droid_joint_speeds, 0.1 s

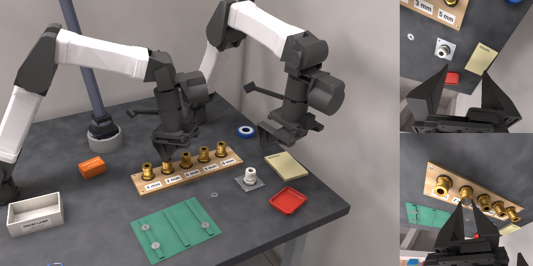R joints 64 32 75 65 96 35, 234 71 63, 15 7 -99, -48 88 -1, 22. L joints 1 27 73 82 90 0, 397 294 113, -5 0 -100, 1 100 0, 75. Camera 860 -290 607, -67 50 -55, 61 80 -1

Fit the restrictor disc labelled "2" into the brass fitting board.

[0.00, 0.00, 0.00, 0.00, 0.00, 0.00, 0.71, 0.00, 0.00, 0.00, 0.00, 0.00, 0.00, 0.00]
